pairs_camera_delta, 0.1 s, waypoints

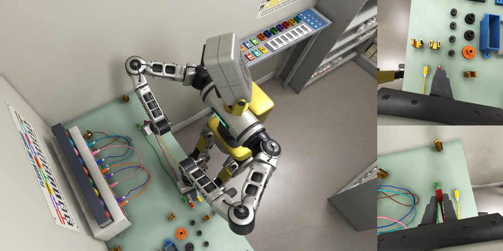R -211 -8 1308, -45 -7 89, 77 -54 35, 14. L 25 324 1136, 13 77 62, -90 36 -25, 0. Base. Camera 1277, 5 -48 -88

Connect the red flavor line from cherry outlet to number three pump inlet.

R: position x=+0 y=+0 z=+1 rotation rx=+0.0 ry=+0.1 rz=+0.2 grip=-14 | L: position x=-1 y=+1 z=+4 grip=+10 | base forward=+0 left=+0 turn_left=+0.0
